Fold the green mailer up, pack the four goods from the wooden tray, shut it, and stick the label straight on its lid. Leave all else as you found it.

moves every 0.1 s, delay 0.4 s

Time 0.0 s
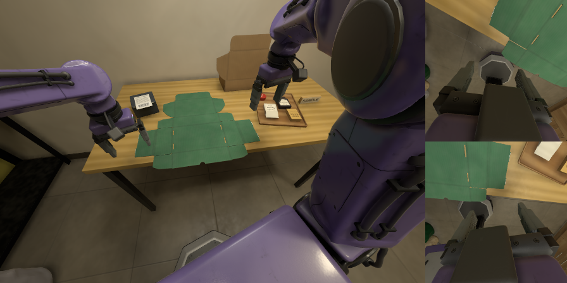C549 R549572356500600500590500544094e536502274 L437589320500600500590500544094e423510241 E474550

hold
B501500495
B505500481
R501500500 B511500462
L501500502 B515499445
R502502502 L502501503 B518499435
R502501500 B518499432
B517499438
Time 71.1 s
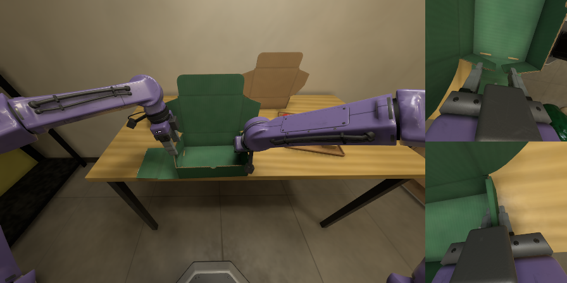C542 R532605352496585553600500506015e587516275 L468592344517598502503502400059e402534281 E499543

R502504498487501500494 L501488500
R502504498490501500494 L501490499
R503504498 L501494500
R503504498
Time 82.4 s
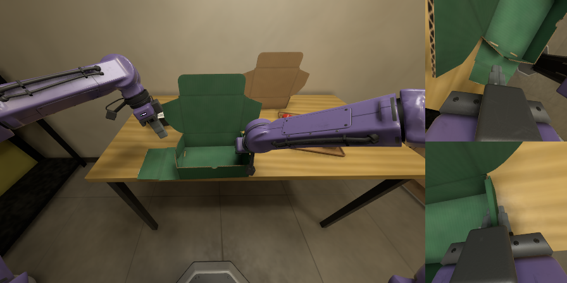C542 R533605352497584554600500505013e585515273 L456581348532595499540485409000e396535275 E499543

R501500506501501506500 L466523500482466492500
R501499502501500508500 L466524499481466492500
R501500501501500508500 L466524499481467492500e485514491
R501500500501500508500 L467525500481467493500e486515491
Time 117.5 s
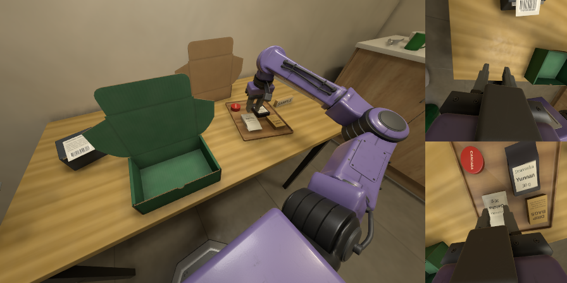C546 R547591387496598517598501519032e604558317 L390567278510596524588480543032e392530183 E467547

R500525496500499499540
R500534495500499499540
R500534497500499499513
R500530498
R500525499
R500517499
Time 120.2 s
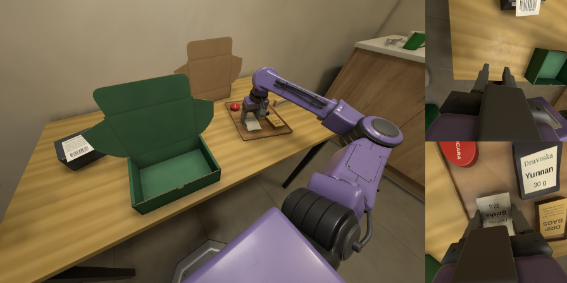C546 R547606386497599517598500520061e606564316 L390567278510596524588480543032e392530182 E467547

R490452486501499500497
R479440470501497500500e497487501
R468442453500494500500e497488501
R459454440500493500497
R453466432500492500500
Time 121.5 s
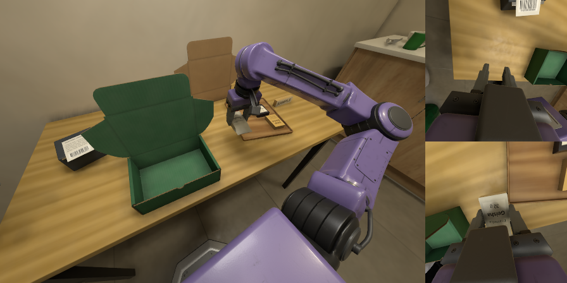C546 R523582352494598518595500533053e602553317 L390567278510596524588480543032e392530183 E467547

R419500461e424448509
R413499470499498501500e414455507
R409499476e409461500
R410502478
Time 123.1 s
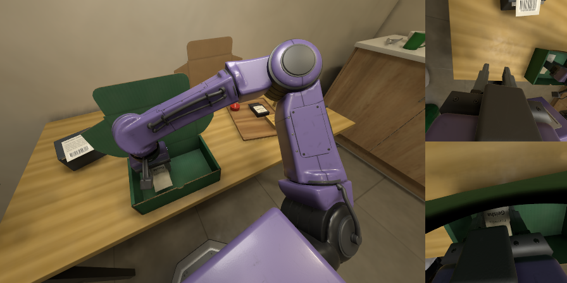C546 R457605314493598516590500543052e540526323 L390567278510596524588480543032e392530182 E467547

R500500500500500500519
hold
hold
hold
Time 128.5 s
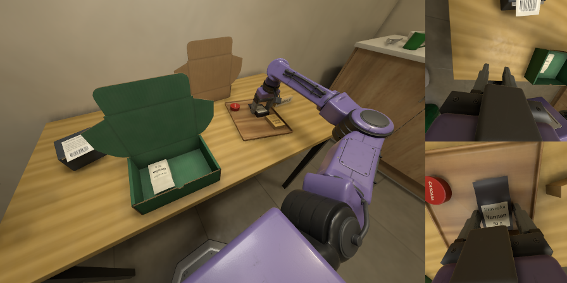C546 R564606406494598517595500531074e601561320 L390567278510596524588480543032e392530183 E467547

R500499500500500500497
hold
R500500500500500500497
hold
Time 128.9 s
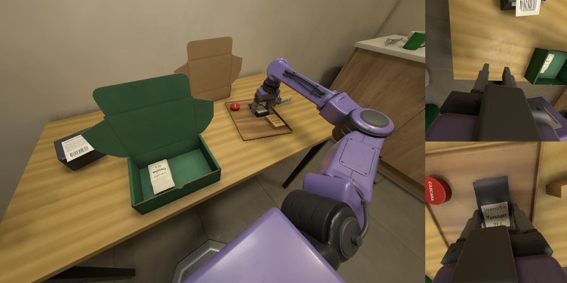C546 R564606406494598517595500531069e601561320 L390567278510596524588480543032e392530183 E467547

R500500500500500500497
hold
hold
R500500500500500500497
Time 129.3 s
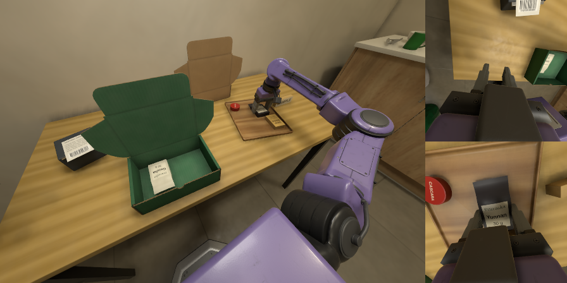C546 R564606406494598517595500531063e601561320 L390567278510596524588480543032e392530183 E467547

R499496498
R495475493
R488453483500499500497
R475443466
R463447449500498499500
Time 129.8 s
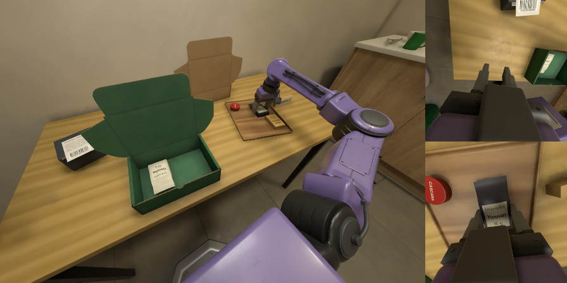C546 R564606406494598517595500531059e601561321 L390567278510596525588480543032e392530183 E467547

R454457437500497499497
R450466431500496500500
R448476427499496500500e506504495
R446485425499496500500e503501497
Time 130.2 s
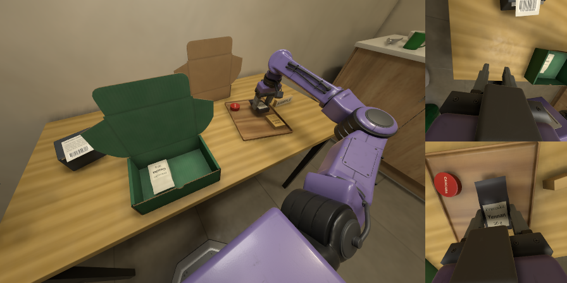C546 R561596402494598517595500531057e602559319 L390566278510596524588480543032e392530182 E467547

R445493423499496500497
R444498423499496500496
R444500422499496500508
R444501422499496500508
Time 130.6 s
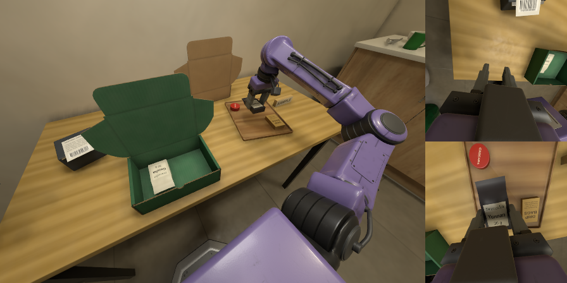C546 R546584382494598517594500534055e605560317 L390567278510596524588480543032e392530183 E467547

R444501421
R444501422499497501500e476461507
R442501424499497501500e466453508
R438501428499496501500e455447508
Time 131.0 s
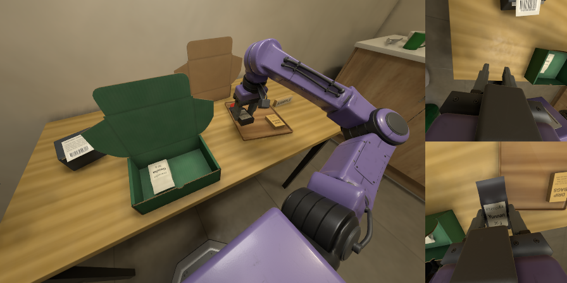C546 R529582359494598517593499538052e604557317 L390566278510596524588480543032e392530183 E467547

R430500438e440442508
R422499448e426444507
R415499457e415449504
R412500462e409458500
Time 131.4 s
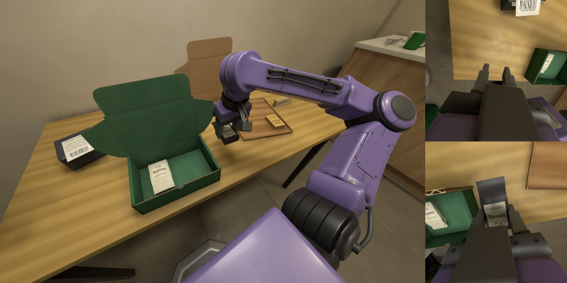C546 R510582333493598517591499541052e594542319 L390567278510596524588480543032e392530183 E467547

R412504464e407469496
R417512466e411481494
R437532474e429496499
R460551484e450508506
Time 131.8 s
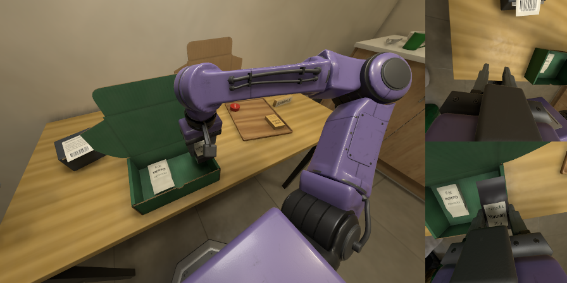C546 R490582319494598517590499543052e577528320 L390567278510596524588480543032e392530183 E467547

R481556492e470514511
R493548497e482514511
R498531498499500501500
hold
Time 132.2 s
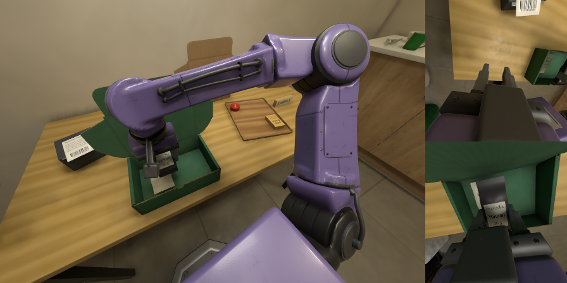C546 R466584309494598517590499543052e550520319 L390567278510596524588480543032e392530183 E467547

hold
hold
hold
hold
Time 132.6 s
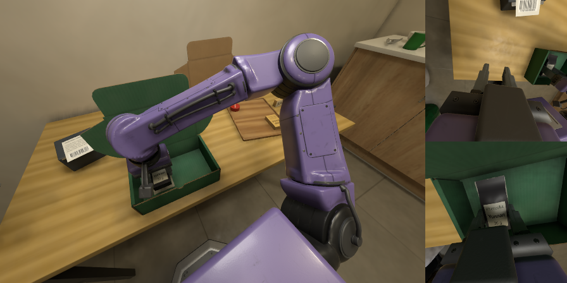C546 R461600307492598516590500543052e542524322 L390567278510596524588480543032e392530182 E467547

hold
R499501501
hold
hold
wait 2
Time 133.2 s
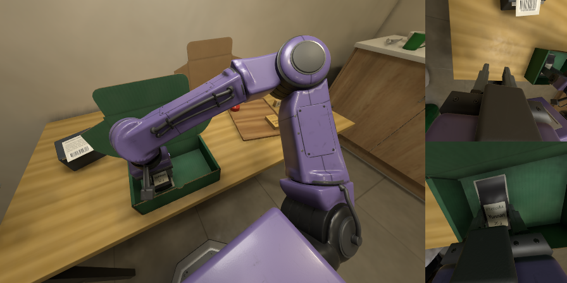C546 R461601307492598516590500543052e542524322 L390567278510596525588480543032e392530183 E467547

R500500500500500500519
hold
hold
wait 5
R500485500
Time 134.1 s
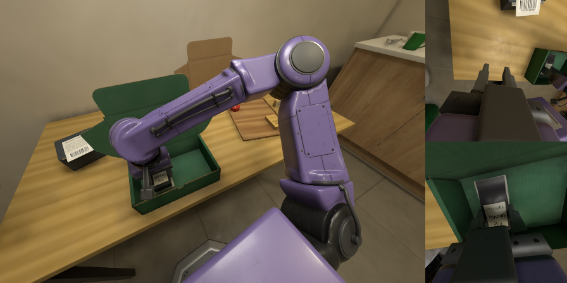C546 R460601307492598516590500543052e542524322 L390567278510596525588480543032e392530183 E467547

R501459501e510488490
R512441505e525485488
R532441511e545489492
R554456519e564499498
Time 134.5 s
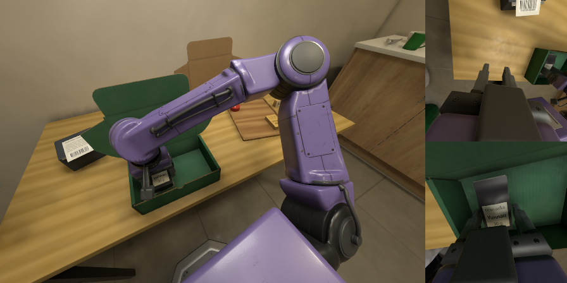C546 R460601307492598516590500543071e542524322 L390567278510596525588480543032e392530182 E467547

R572475527e579513502
R582489531e587526503
R586497532e590538500
R587500534e587548496
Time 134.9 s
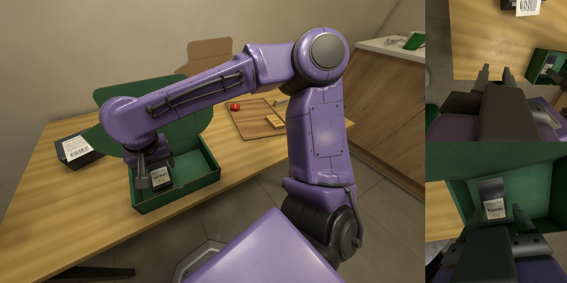C546 R463588308492598516590500543071e548521320 L390567278511596525588479543032e392530183 E467547

R585501539500501499500e581557492
R582502544500502499500e571569492
R579502550500504499500e559573490
R576502554500505498500e547572489
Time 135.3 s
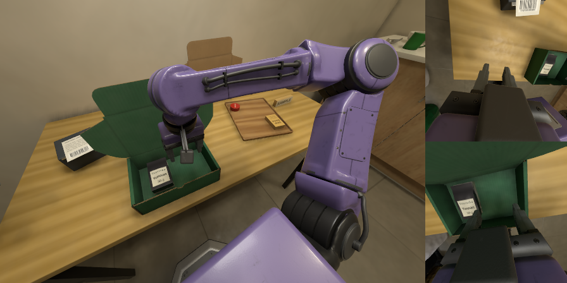C546 R486581317491598516590501543071e574526321 L390567278510596525588479543032e392530182 E467547

R576502557500505498500
R576502558500505498500
R576502558500505498500
R575504558501505499500
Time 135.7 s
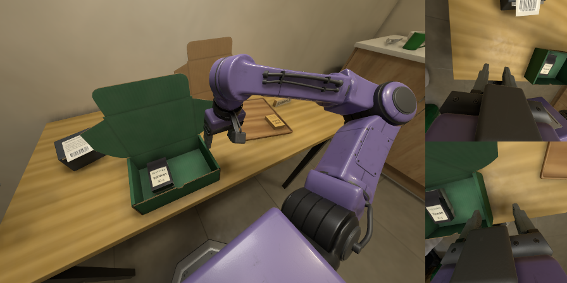C546 R511581330491598516591502542071e597546319 L390567278510596525588479543032e392530183 E467547

R575507558501505499500
R574512558501505499500
R574518557e509522486
R574522556500503498500
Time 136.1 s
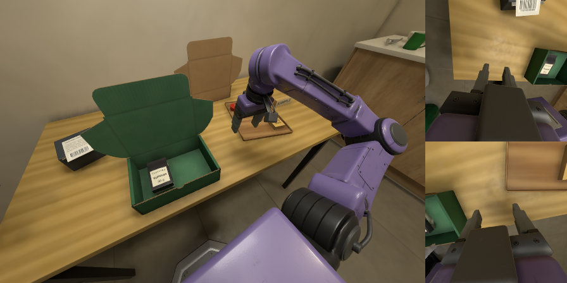C546 R534581347492598516593501537071e608565314 L390567278510596525588479543032e392530182 E467547

R574524556500503498500
R563521547
R542514531
R522508516
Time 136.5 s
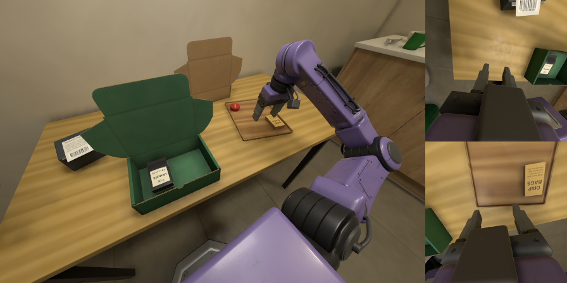C546 R556584365493598516594502533071e612576309 L390567278510596525588479543032e392530182 E467547

R508503506501501499500
R503501502
hold
hold
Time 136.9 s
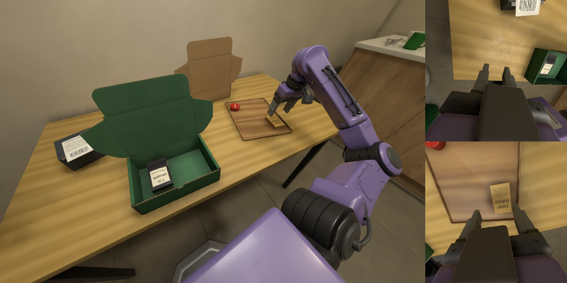C546 R575590380494599516595501531071e612578307 L390567278510596525588480543032e392530182 E467547

hold
hold
R500499499
hold
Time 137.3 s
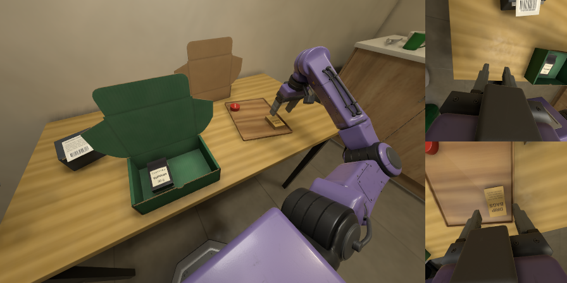C546 R577591381495598516595500530071e613579307 L390567278510596524588480543032e392530182 E467547

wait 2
R499512502500500500497
R498524504500500500496
R497533505
R498533504
R499530502
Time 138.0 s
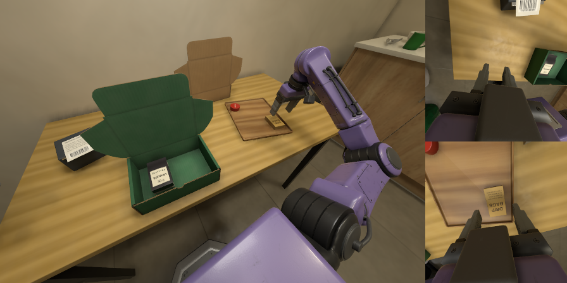C546 R577590381495598517595500530071e613579307 L390567278510596524588480543032e392530183 E467547

R499525501
R500517500
hold
R500503500
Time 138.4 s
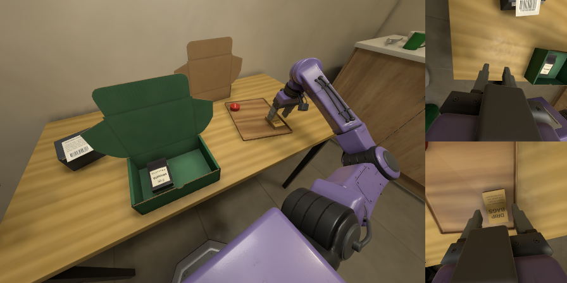C546 R577601383495599516595500530067e613583306 L390567278510596524588480543032e392530182 E467547

hold
hold
R500500500500501500497
R500500500500501500496
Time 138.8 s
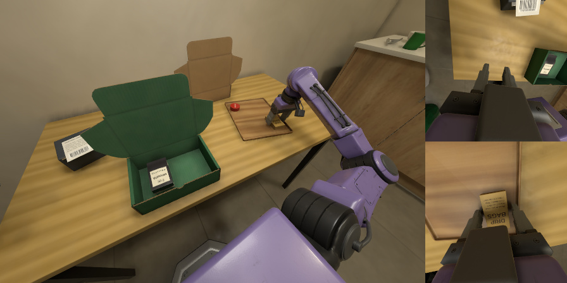C546 R577605383495598517595500530067e613584305 L390567278510596524588480543032e392530182 E467547

hold
R500500500500500500497
hold
R500500500500500500497
hold
R500500500500500500497
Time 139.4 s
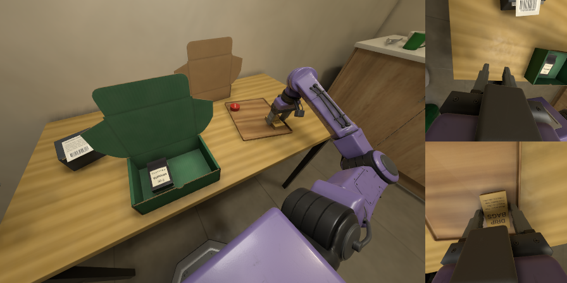C546 R577605383495598517596500529063e613584305 L390567278510596524588480543032e392530182 E467547

hold
R500500500500500500497
hold
R500500500500500500497
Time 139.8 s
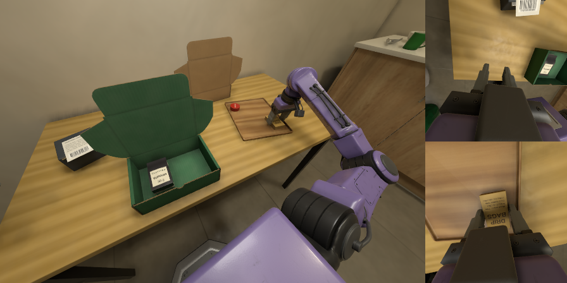C546 R577605383495598517596500529054e613584305 L390567278510596524588480543032e392530182 E467547

hold
hold
hold
hold
R499495499
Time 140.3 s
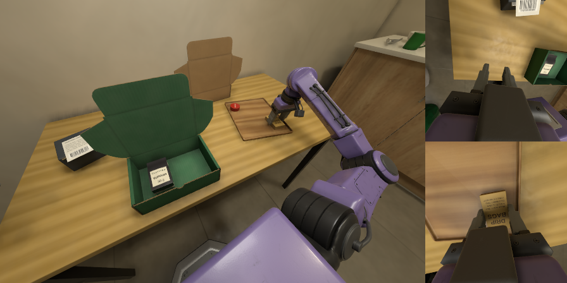C546 R577605383495598517596500530051e613584305 L390567278510596525588480543032e392530183 E467547

R493474494
R484451487500499500500
R466441473500498500500
R450445460500497500500
R438457450500496500500
R432466445500496500500
R429478442500495500500
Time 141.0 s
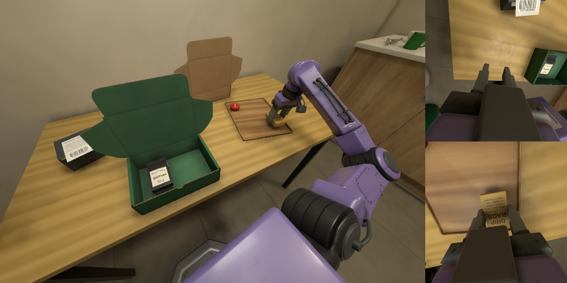C546 R574597381495598517595500530051e613582305 L390567278510596524588480543032e392530182 E467547

R427488440499495500500
R426496438499495500500
R425499438499496500500
R425500438499496501500
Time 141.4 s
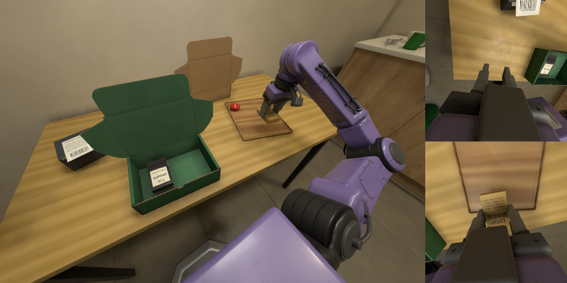C546 R556583367494598517594500533051e612575309 L390567278510596524588480543032e392530183 E467547

R425500438499496501500
R424501438499496501500
R423501441499496501500
R419500450499496501500
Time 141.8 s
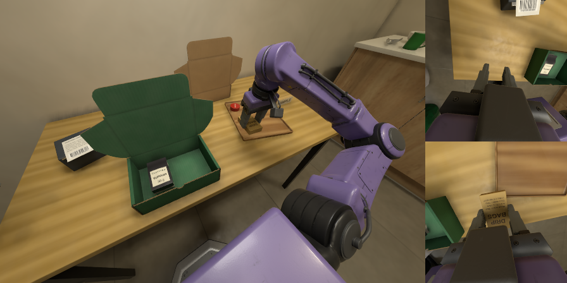C546 R534581348494598517593499538051e608566313 L390567278510596524588480543032e392530182 E467547

R415501462
R417511475e423458520
R425527484e428478520
R447548491e447500520
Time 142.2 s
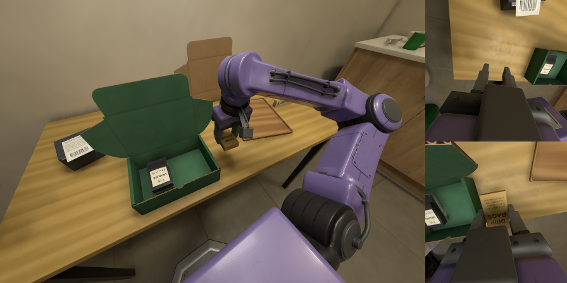C546 R508581328494598516591499542051e593546322 L390567278510596524588480543032e392530183 E467547

R469564495e468516519
R487562498e485522516
R496551499e493521512
R499531500
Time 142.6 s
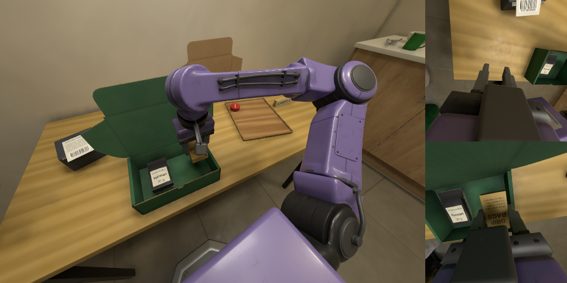C546 R487585322494599516590499543051e575536327 L390567278510596525588480543032e392530183 E467547

hold
R500506500
hold
hold
